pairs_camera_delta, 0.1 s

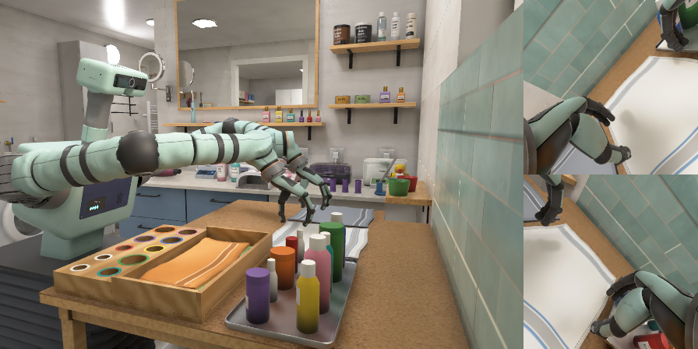R 82 112 889, -1 99 13, 92 6 -38, 46, tips 13 10 105, 18 68 105, 3 69 105. L 151 90 1051, -1 99 14, -92 -6 38, 46, tips 13 -10 104, 17 -68 105, 4 -69 105. Base. Camera 307, 0 -99 -14

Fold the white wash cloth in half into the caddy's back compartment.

R: position x=+26 y=+9 z=+0 rotation rx=+0.0 ry=+0.0 rz=-0.9 grip=+1 thumb thumb_x=+0 thumb_y=+0 thumb_z=+0 index index_x=+0 index_y=+1 index_z=+0 middle middle_x=+0 middle_y=+0 middle_z=+0 | L: position x=+25 y=+8 z=+0 rotation rx=-0.4 ry=+0.3 rz=-0.5 grip=-1 thumb thumb_x=+0 thumb_y=+0 thumb_z=+0 index index_x=+0 index_y=+0 index_z=+0 middle middle_x=+0 middle_y=+0 middle_z=+0 | base forward=+0 left=+0 turn_left=+0.0
